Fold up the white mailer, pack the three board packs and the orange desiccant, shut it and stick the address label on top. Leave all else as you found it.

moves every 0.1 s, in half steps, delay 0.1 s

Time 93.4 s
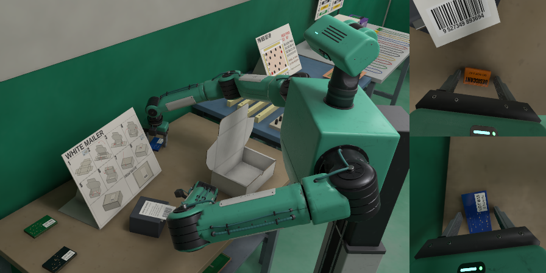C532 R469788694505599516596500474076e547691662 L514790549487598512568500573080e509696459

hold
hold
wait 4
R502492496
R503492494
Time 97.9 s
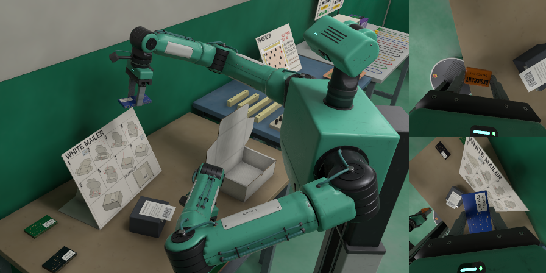C532 R456684595488599493446500584055e530662658 L515760522486598490445501584059e510693436

R497534453
R500514480
Re498498498
hold
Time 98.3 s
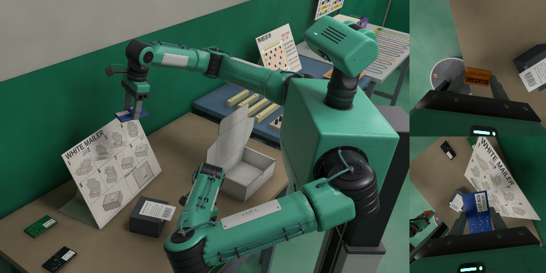C532 R455691587489599492445500584055e525665653 L515760522486598490445501584059e510693436

hold
R502498496
hold
hold
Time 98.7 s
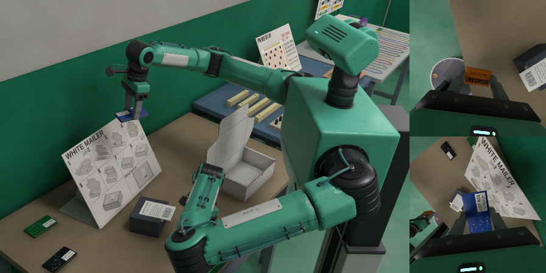C532 R455691587489599492445500584055e525665653 L515760522486598490445501584059e510693436

B500500498
B500501493
B500502484
B500502475
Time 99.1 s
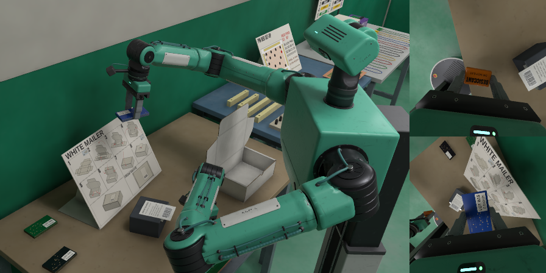C532 R456691589488599493446500584055e526665653 L515760523486598490446501584059e509693437

B501503468
B501504460
B501504453
B501504446
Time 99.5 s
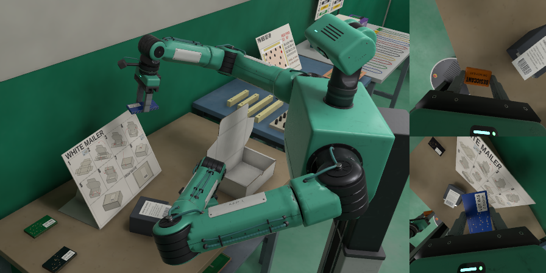C532 R464691604488599494456500590055e539665660 L516760532485598492456501590059e502693446

B501505439
B500506433
B501506429
B501507425
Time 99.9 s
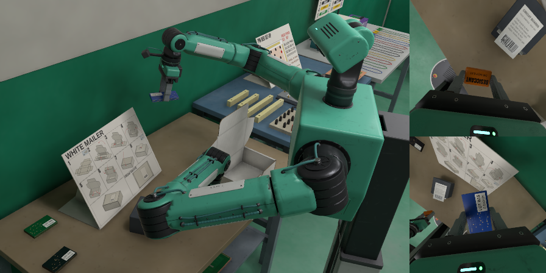C532 R482691629487599496473500596055e565665669 L520760548483598495473501596059e490693466

B501507421
L500498498502500500500 B501507419
L502498498 B502507417
B501508417
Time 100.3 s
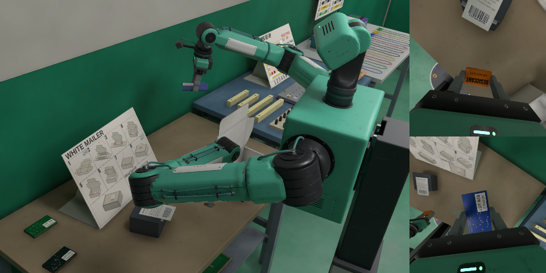C532 R511691654486599499497500600055e601665673 L529760567483598499497500600059e481693493

B501508417
B501507419
B502507421
B501507423
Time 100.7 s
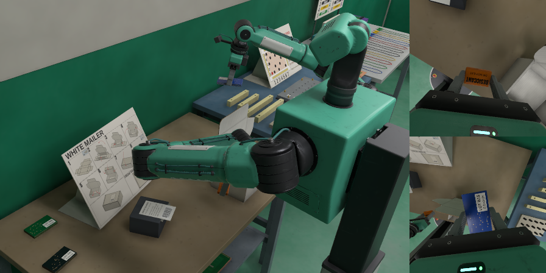C532 R547691672486599503521500598055e639665669 L543760583483598504522500598059e478693523

B501506426
B501506431
B501506437
B501505443
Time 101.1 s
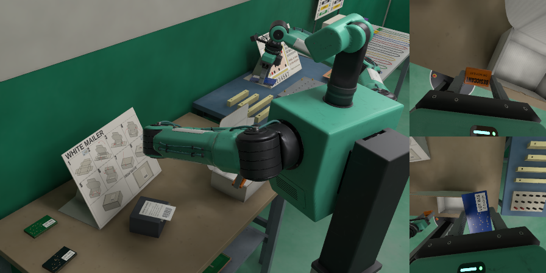C532 R581691680487599506542500591055e671665657 L558760595484598507542500591059e482693551

B501504450
B501504457
B500503465
B500502472
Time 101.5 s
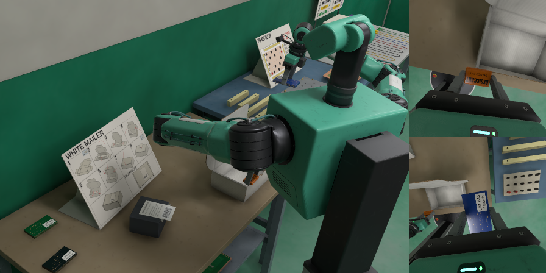C532 R605691682488599507555500584055e691665645 L569760600486598510555500584059e488693569

B500502481
B500501489
hold
hold
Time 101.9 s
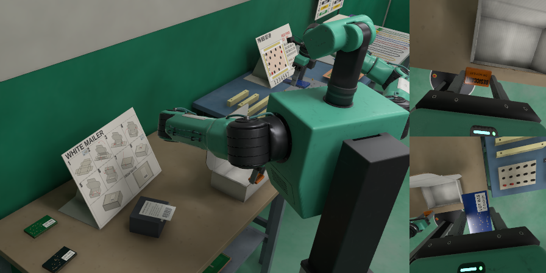C532 R613691681489599508559500581055e699665639 L573760602486598510559500581059e491693576

hold
hold
R500548496 L484498532
R502598496 L469498571
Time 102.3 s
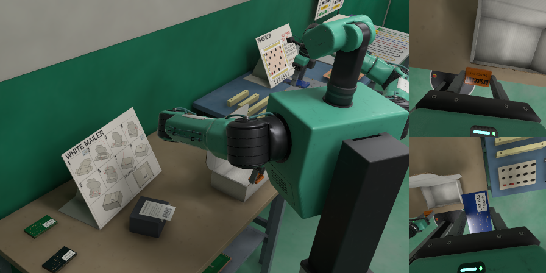C532 R613691681489599508559500581055e699665639 L573760602486598510559500581059e491693576

R502620498 L464498586e493478505
R502618498 L464498586e497478508
R504618496 L464496584e501482508
R502616496 L467496577e505488509
